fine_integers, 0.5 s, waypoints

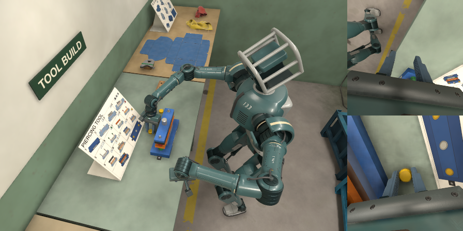R 601 -108 18, 12 23 -97, 89 -46 0, 28. L 469 296 142, -2 -26 -97, 100 -8 0, 42. Base. Camera 553 790 1122, -7 -67 -74, -99 12 -2
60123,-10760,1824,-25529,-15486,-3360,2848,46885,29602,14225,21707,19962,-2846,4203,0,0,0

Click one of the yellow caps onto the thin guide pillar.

60051,-10776,4949,-25522,-15488,-3356,20,46887,29582,14205,21707,19964,-2848,4203,4,-4,0
